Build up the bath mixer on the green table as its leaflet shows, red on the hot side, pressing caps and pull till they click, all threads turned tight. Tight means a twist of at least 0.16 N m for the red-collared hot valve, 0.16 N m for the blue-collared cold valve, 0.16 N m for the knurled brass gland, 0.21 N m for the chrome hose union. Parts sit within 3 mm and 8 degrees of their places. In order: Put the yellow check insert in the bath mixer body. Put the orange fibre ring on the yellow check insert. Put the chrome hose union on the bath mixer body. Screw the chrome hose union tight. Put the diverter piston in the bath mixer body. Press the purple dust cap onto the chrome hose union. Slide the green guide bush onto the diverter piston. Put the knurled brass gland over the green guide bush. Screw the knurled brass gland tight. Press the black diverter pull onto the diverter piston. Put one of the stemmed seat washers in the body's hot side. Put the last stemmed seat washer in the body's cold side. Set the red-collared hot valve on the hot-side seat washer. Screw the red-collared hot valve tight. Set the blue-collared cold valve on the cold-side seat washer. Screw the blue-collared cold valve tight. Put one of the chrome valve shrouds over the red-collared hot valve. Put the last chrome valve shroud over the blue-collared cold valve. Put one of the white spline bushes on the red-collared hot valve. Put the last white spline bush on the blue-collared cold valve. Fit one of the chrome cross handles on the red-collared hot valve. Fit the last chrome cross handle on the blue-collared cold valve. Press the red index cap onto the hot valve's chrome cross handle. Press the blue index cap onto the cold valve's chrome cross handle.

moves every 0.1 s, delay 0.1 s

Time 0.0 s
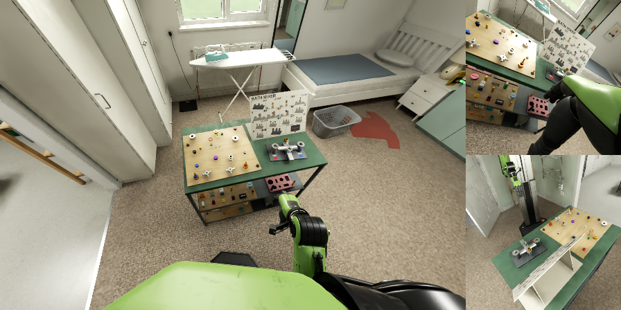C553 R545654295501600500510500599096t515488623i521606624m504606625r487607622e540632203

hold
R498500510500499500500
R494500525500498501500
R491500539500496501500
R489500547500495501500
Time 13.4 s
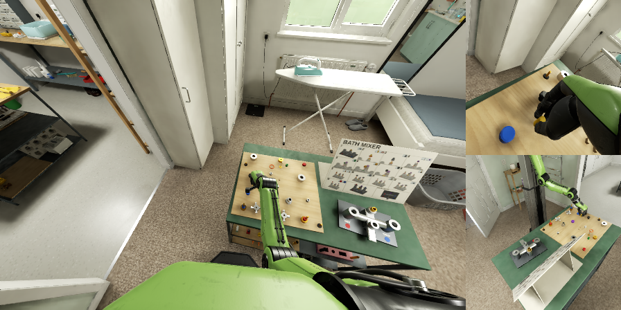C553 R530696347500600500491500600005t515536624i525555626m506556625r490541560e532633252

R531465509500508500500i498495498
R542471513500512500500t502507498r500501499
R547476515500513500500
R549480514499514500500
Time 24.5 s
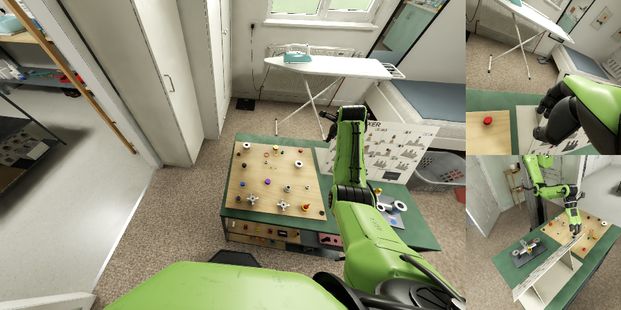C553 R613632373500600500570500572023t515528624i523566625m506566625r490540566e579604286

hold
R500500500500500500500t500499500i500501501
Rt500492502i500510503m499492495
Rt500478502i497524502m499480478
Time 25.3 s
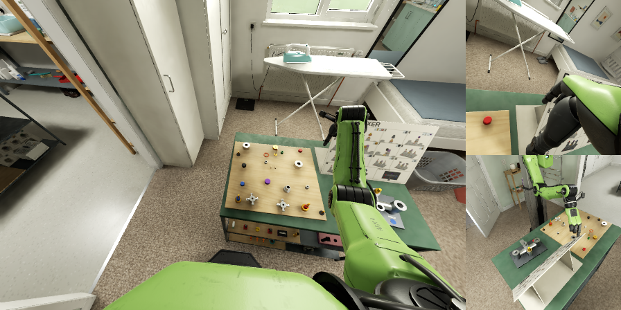C553 R613632373500600500570500572058t515498626i519598626m506543587r490540566e579604286

Ri497504498m500500495
Ri498503499
hold
Ri498504498
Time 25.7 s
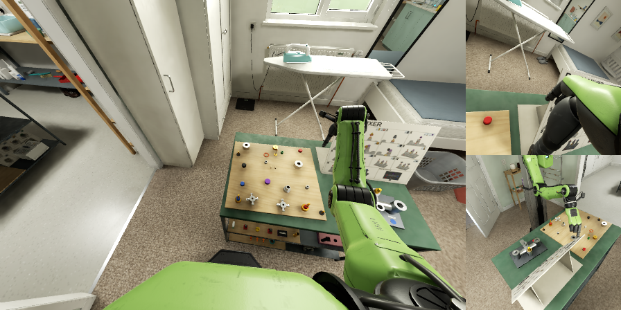C553 R613632373500600500570500572070t515488623i516604624m506543575r490540566e579604286

hold
Ri499502499
hold
R497501500500499500500t500509501i500489502
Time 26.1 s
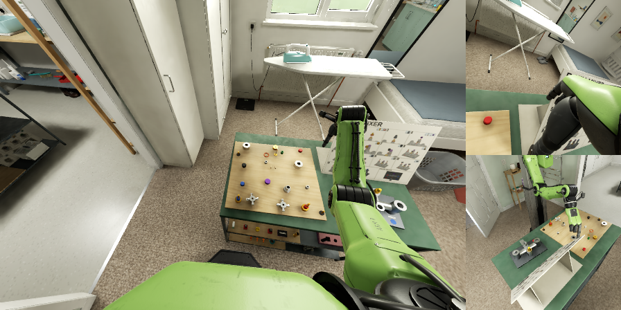C553 R613632373500600500570500572072t515488623i514607623m506543574r490540566e579604286

R485508503499492498500t500516501i500481498
R471516505498486497500t500515499i501482497
R463521507497482497500t500511494i501485487
R461522508497481496500t501511487i502488486
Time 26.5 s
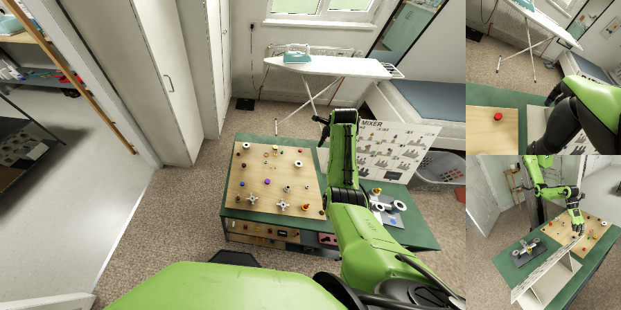C553 R606636374503600498560500580046t515504623i515587621m506543574r490540566e576607285

R461522508498481496500t501511484i501490488
R461522508498481496500t500508489i500497495
R461521508499481496500t500505494i500499499
R460522508499481496500t499500501i500498500
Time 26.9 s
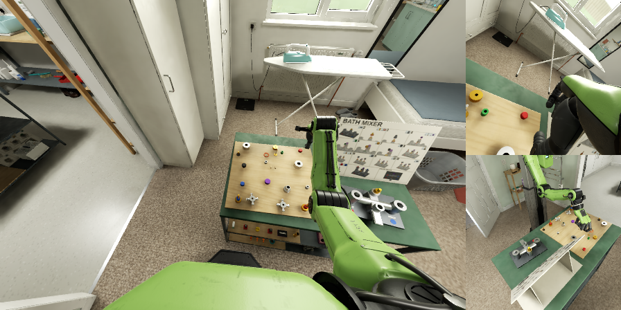C553 R591645378509600497535500594029t516516608i516576608m506543574r490540566e567611285

R459523507499481496500t500503500i501494499m500500498r500500498
R459522508499481495500t500501499i500500499m500501500r499500500
R458523508500480495500i500502500m500500501r500500501
R458524508500481495500m500500501r500500501
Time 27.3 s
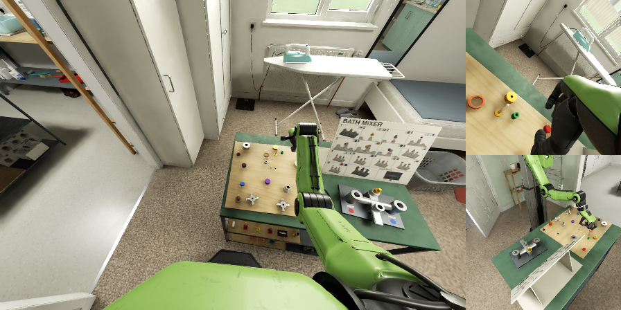C553 R572655381517598499504500600026t516518607i516574607m506544574r490540566e556615285

R457525507500481495500
R457524507501482495500
R459522507501484496500
R466518506501487497500
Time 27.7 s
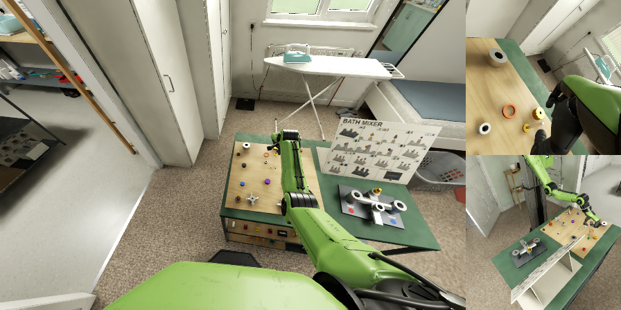C553 R558664384523597504481500598027t516518607i516576608m506544574r490540566e549616286

R480510504501492498500
hold
hold
hold
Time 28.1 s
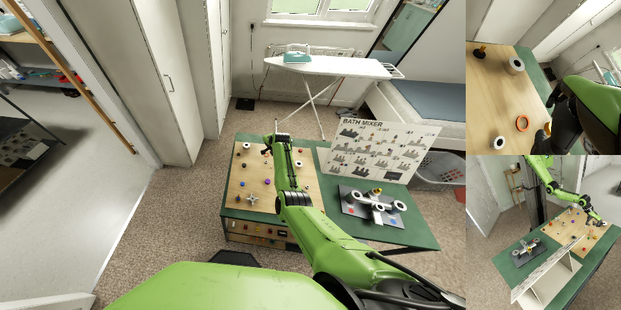C553 R551668386525597507472500596027t516518607i516576608m506544574r490540566e544615287

hold
hold
R499500500
hold
hold
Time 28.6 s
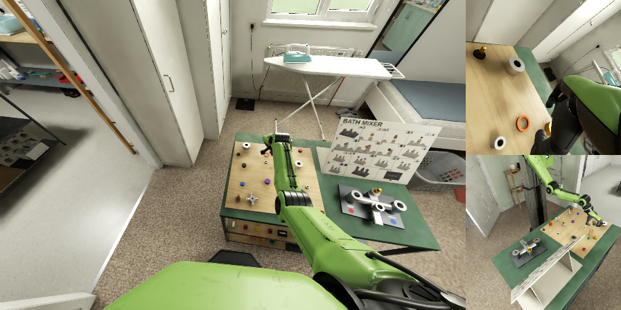C553 R551668386525597507472500596027t516518607i516576608m506544574r490540566e544615287

R500501500
R500509500
R500518501
R501524500
R501525501
